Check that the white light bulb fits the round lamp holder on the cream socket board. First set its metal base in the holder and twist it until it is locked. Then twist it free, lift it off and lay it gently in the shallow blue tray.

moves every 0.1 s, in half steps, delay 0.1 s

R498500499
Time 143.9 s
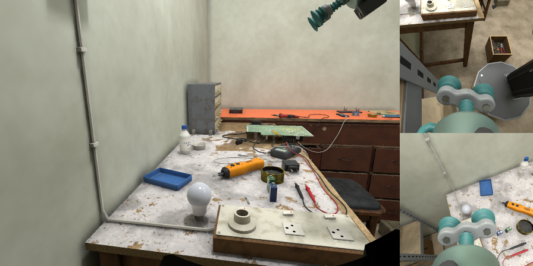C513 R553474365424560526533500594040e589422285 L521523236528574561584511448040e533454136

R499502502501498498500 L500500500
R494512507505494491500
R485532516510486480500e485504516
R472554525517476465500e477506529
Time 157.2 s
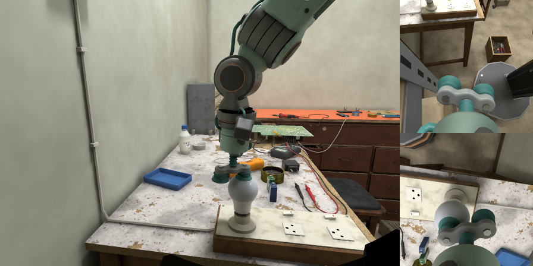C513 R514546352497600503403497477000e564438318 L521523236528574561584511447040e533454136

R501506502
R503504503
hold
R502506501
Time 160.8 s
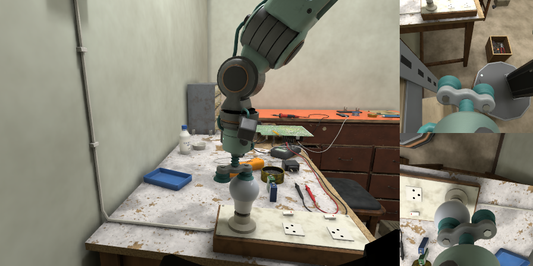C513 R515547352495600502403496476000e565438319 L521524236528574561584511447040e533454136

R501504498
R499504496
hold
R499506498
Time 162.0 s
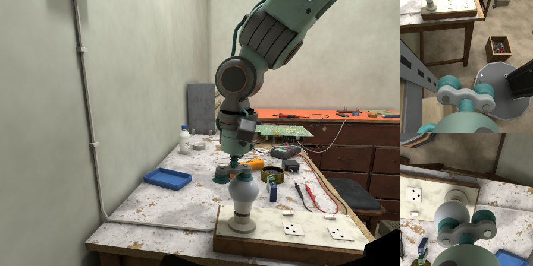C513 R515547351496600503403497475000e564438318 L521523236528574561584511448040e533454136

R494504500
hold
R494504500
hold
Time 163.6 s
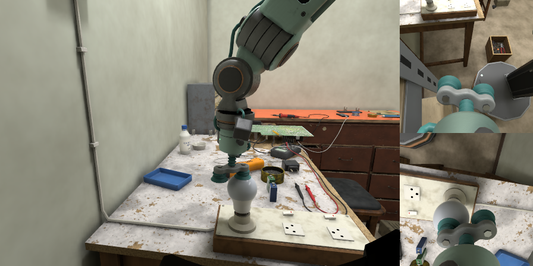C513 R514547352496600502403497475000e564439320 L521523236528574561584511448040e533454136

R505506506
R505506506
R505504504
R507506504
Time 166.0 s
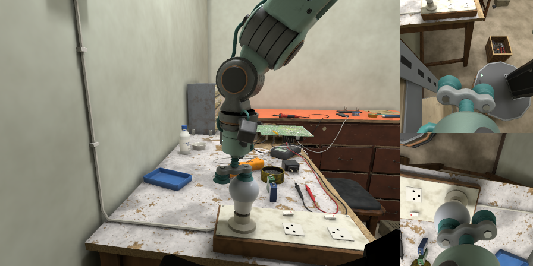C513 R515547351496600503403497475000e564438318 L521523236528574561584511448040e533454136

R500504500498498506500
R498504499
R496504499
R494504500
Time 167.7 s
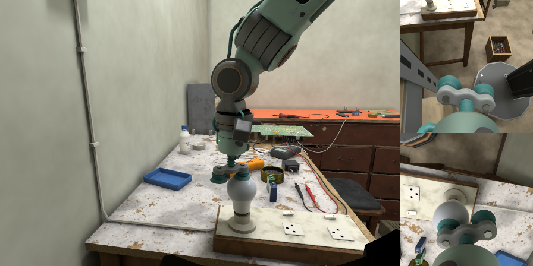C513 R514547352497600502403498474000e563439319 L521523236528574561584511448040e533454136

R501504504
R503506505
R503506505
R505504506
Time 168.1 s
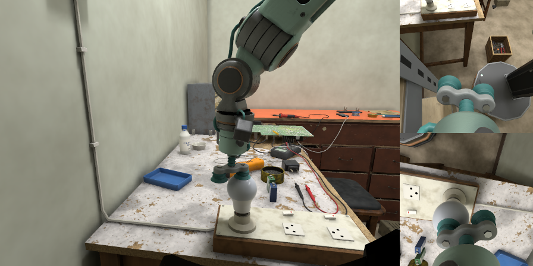C513 R514547352496600502404497474000e563439319 L521523236528574561584511448040e533454136

hold
R505506506
R505506504
R506506502
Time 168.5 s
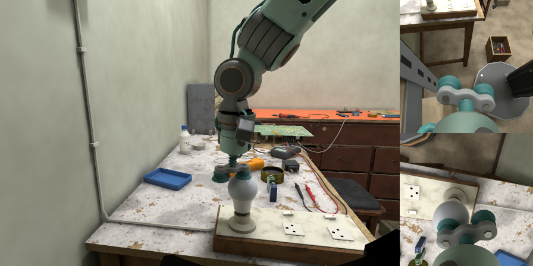C513 R514547352496600502404496474000e564439320 L521523236528574561584511448040e533454136

R506506502
R506504500
hold
R502506499
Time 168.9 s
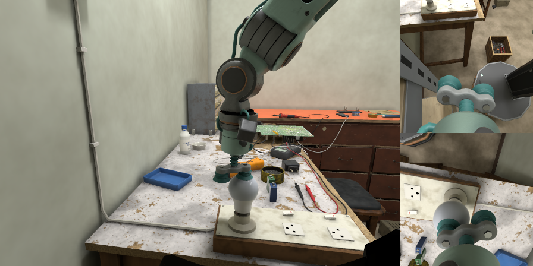C513 R515547352495600502404496474000e564438319 L521523236528574561584511447040e533454136

R501506498
R499506498
R498504499
R500504500496504505500
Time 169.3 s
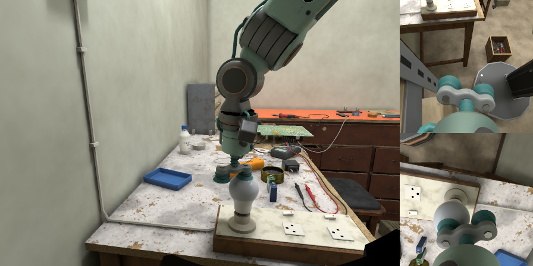C513 R515547352496600503404497474000e564438319 L521523236528574561584511447040e533454136

hold
R500504500498500506500
R498506499499494504500
hold
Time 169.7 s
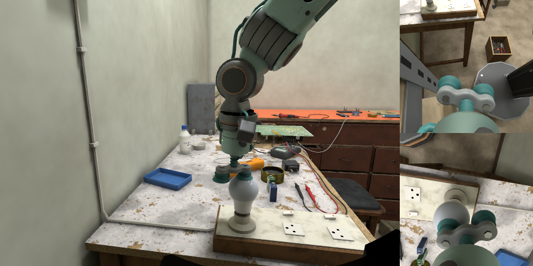C513 R515547352495600503403496475000e564438319 L521523236528574561584511447040e533454136

R498504499
R502504501496504505500
hold
R502506501
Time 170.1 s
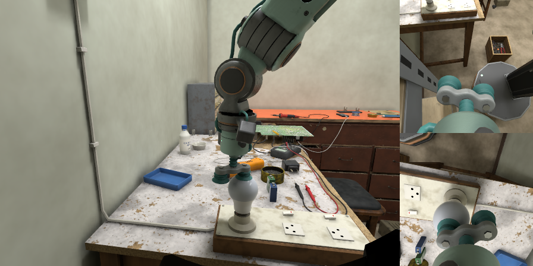C513 R514547351496600503404497474000e564439319 L521523236528574561584511448040e533454136

hold
R500506500498498506500
R500506500498500506500
R501504502496502505500
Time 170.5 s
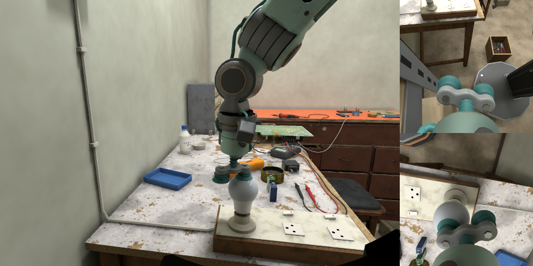C513 R514547351496600503403497474000e564439319 L521523236528574561584511448040e533454136

R499504502496500505500
R500506500498494506500
R502506501498492506500
R502504501498498506500
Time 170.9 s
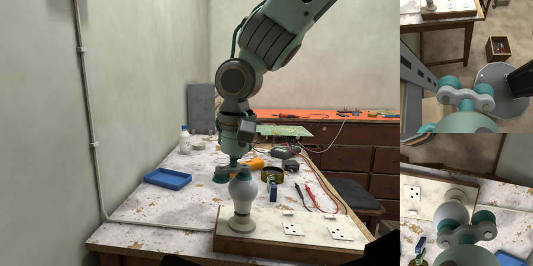C513 R515547351495600503404496472000e564439319 L521523236528574561584511447040e533454136

R502504501498506506500
R500506500499508504500
R502506501497502503500
R502504501497496503500
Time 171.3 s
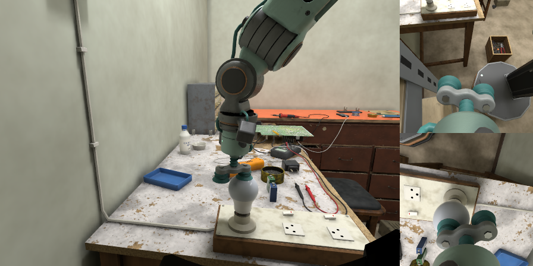C513 R515547352496600503403497475000e564438319 L521523236528574561584511447040e533454136

R501504498496492505500
R501504498498496506500
R500506500498504506500
R500506500496508505500
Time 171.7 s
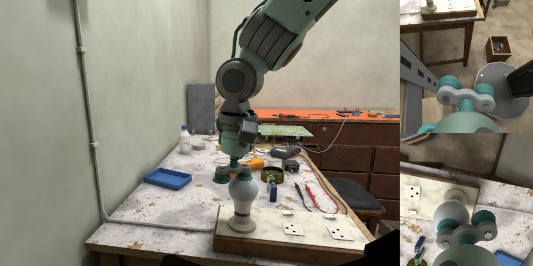C513 R515547351495600503404496472000e564438319 L521523236528574561584511447040e533454136

R498504499
R498504501496498505500
R498506501498492506500
R498504499498494506500
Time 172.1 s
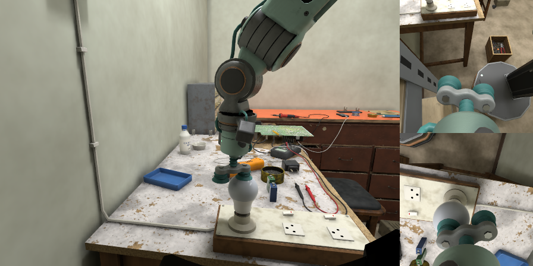C513 R514547352496600502404497474000e564439319 L521523236528574561584511447040e533454136

R499504502498500506500
R499506504498506506500
R501506504498506506500
hold
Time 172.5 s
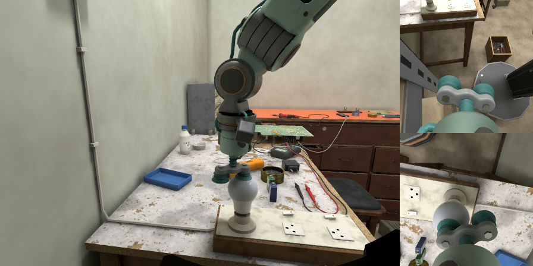C513 R514547352496600503403497475000e564439319 L521523236528574561584511448040e533454136

hold
R501506502498508506500
R500506506498522506500
R499508510496536505500
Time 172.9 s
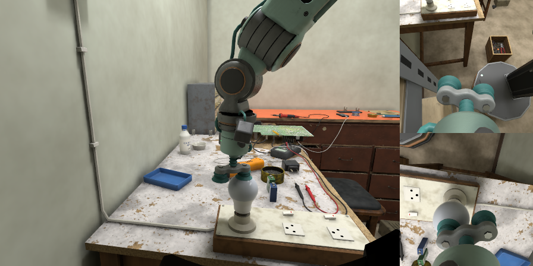C513 R514547352496600503402496479000e564439319 L521523236528574561584511448040e533454136

R498508512496548505500
R500508513498558506500
R502508515498562506500
R502510513499564504500
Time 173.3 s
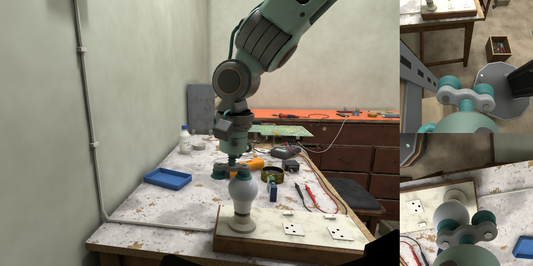C513 R514547354497600503401497514000e565439323 L521523236528574561584511447040e533454136

R504510514499564504500
R505508512501564504500
R507508512500564506500
R509508511500564506500
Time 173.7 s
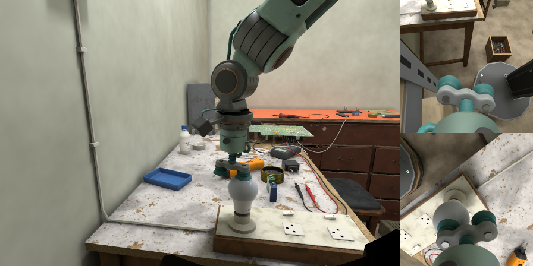C513 R515548357500600503417498556000e566440327 L521523236528574561584511447040e533454136

R509508511501564504500
R508508507503562503500
R508508507503560503500
R509508505503554503500
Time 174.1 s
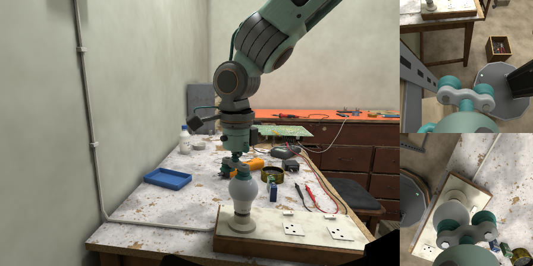C513 R517548359501600502449499586000e569441332 L521523236528574561584511448040e533454136

R507510504503548503500
R506514502503538503500
R504518501503528503500
R501522502504520501500
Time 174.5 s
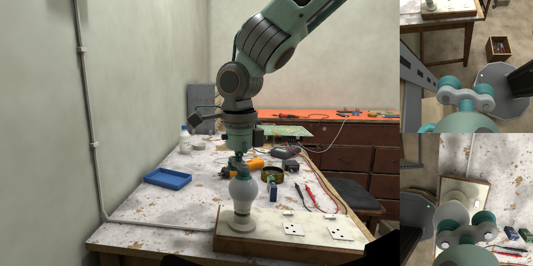C513 R519548359501600501477500597000e571441336 L521523236528574561584511448040e533454136

R502524501506516502500
R501528502506514502500
R503530503506514502500
R503530503506512502500
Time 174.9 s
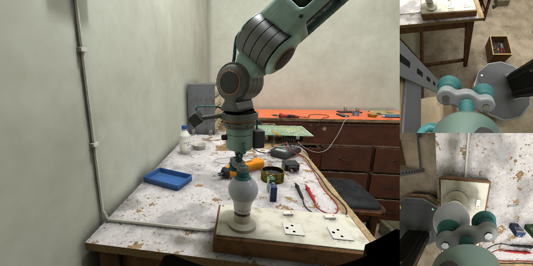C513 R519548359501600500485500599000e572442337 L521523236528574561584511448040e533454136

R503528503506510500500
R501520502
R501512502
R501506502
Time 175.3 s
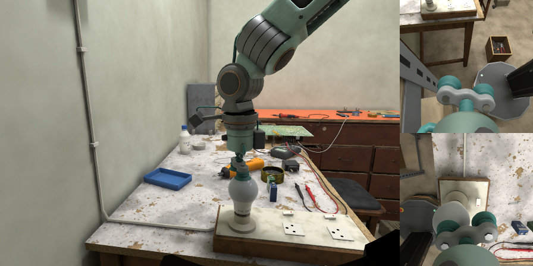C513 R519549359502600500490500599000e572442338 L521523236528574561584511448040e533454136

R501500502506502502500
hold
hold
hold
R501496502
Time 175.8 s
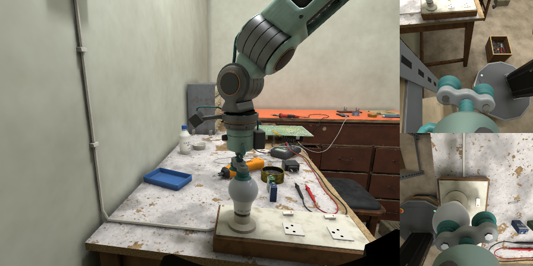C513 R519548359502600500491500600000e572442337 L521523236528574561584511448040e533454136

R501492502
hold
hold
R501492502505500497530
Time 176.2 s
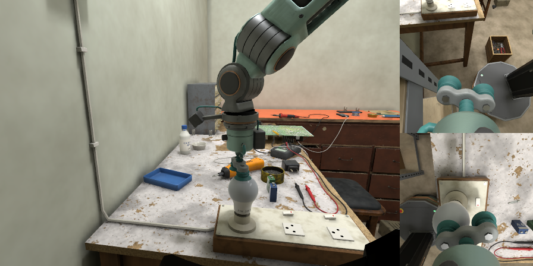C513 R519548359502600501491499600000e573441337 L521523236528574561584511447040e533454136

hold
hold
hold
R500500500
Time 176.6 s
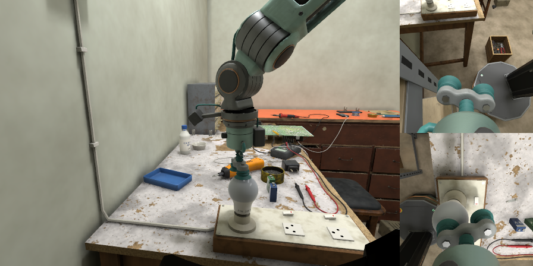C513 R519547360503600502491498600040e572441336 L521523236528574561584511447040e533454136

R499490498504498501500
R499474496508494502500
R501456490517486507500e513464452
R501448482528480511500e518454432
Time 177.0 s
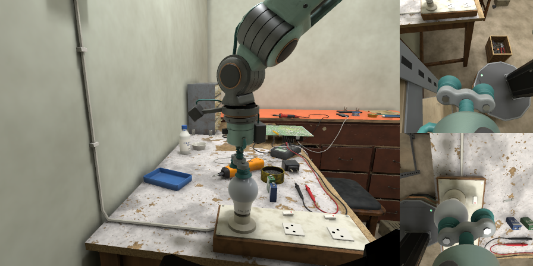C513 R519544359502600506488494599040e573439334 L521524236528574561584511447040e533454136

R504460478535474515500e518456426
R507478477539470516500e515466429
R509492478539468516500
R509498478541468517500
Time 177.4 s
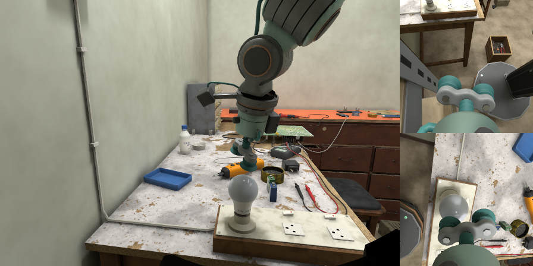C513 R520537354488595530471468590040e576431320 L521523236528574561584511447040e533454136

R511502478541468517500
R510502480539468516500
R510504482537470515500
R511506485533474514500
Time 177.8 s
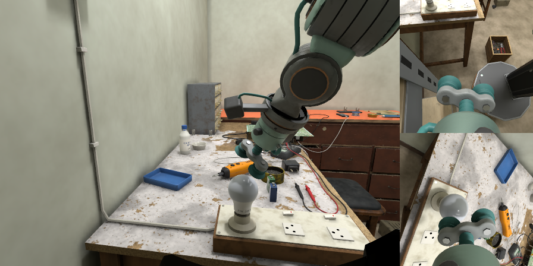C513 R522537350468580550458441569040e576428307 L521523236528574561584511447040e533454136

R507506490524480511500
R504504493517488507500
hold
R502502501502498501500
